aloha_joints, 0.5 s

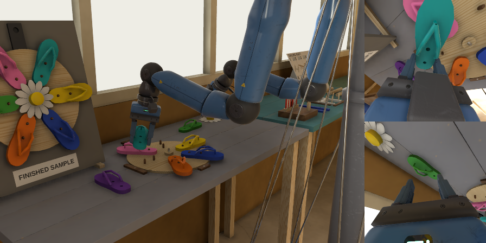R joints -12 2 105 -1 -71 -41, 561 -117 98, 57 11 -81, -67 63 -39, 60. L joints 11 5 105 -8 -101 -55, 480 327 85, 12 17 -98, -66 -73 -20, 47. Torso joints 724. Base. Camera -380 1078 461, 64 -72 -27, -75 -67 -1
[0.195, 0.092, 1.827, -0.143, -1.768, -0.967, 0.50, -0.208, 0.027, 1.825, -0.012, -1.233, -0.708, 0.64, 0.724, 0.000, 0.000, 0.000]

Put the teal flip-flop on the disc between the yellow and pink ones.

[-0.083, 0.342, 1.458, -0.101, -1.968, -0.507, 0.45, -0.071, 0.286, 1.557, -0.028, -1.537, -1.609, 0.64, 0.724, 0.000, 0.000, 0.000]
